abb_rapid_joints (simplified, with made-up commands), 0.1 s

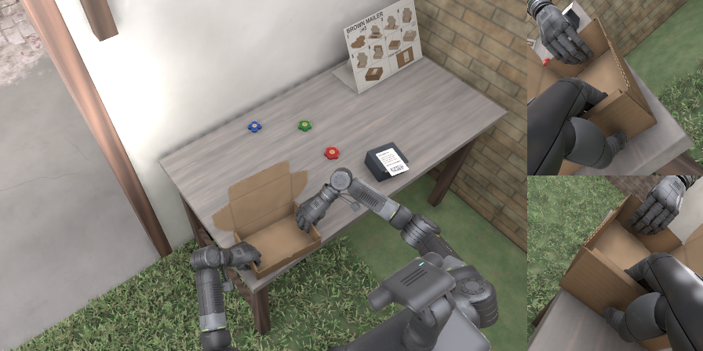R joints 62 22 -43 68 90 -84 -66, 549 -76 810, -1 16 -99, -10 98 16, 2, tips 15 41 122, 21 59 125, 3 58 124, -13 58 122, -27 59 109. L joints 53 34 -32 79 90 -88 -64, 523 177 808, 0 -15 -99, 0 99 -15, 3, tips 16 -41 121, 22 -59 124, 5 -60 124, -12 -60 121, -27 -63 109. Torso joints 216. Base. Camera -30 385 2153, 52 -26 -81, -48 -87 -3
T_ROB_R: MoveAbsJ [62.3,22.0,-43.2,68.4,90.0,-84.0,-65.7], v10, fine, tool0;
T_ROB_R: g_MoveTo 2.3;
T_ROB_R: Set_thumb [15.4,41.5,122.1];
T_ROB_R: Set_index [21.4,59.3,125.4];
T_ROB_R: Set_middle [3.3,58.4,124.2];
T_ROB_R: Set_ring [-12.6,58.0,121.8];
T_ROB_R: Set_little [-27.4,59.3,108.6];
T_ROB_L: MoveAbsJ [53.1,33.5,-32.2,78.6,90.0,-88.3,-64.3], v10, fine, tool0;
T_ROB_L: g_MoveTo 3.1;
T_ROB_L: Set_thumb [16.0,-41.4,121.3];
T_ROB_L: Set_index [22.0,-59.1,124.1];
T_ROB_L: Set_middle [4.8,-59.9,123.7];
T_ROB_L: Set_ring [-12.2,-60.4,121.1];
T_ROB_L: Set_little [-27.2,-62.7,108.8];
Set_torso [216.4];
Set_base [0.0,0.0,0.0];

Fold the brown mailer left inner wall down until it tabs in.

T_ROB_R: MoveAbsJ [62.1,22.0,-43.4,68.4,89.8,-84.1,-65.6], v50, fine, tool0;
T_ROB_R: g_MoveTo 0.2;
T_ROB_R: Set_thumb [12.9,65.0,110.1];
T_ROB_R: Set_index [19.4,37.8,115.4];
T_ROB_R: Set_middle [5.3,48.4,119.6];
T_ROB_R: Set_ring [-12.1,56.0,121.3];
T_ROB_R: Set_little [-27.4,59.7,108.4];
T_ROB_L: MoveAbsJ [53.1,33.4,-32.1,78.6,90.1,-88.0,-64.2], v20, fine, tool0;
T_ROB_L: g_MoveTo 0.0;
T_ROB_L: Set_thumb [19.1,-66.3,109.3];
T_ROB_L: Set_index [20.3,-44.6,119.1];
T_ROB_L: Set_middle [4.3,-54.9,122.1];
T_ROB_L: Set_ring [-12.2,-57.5,120.1];
T_ROB_L: Set_little [-26.9,-62.1,108.4];
Set_base [0.1,-0.1,0.0];
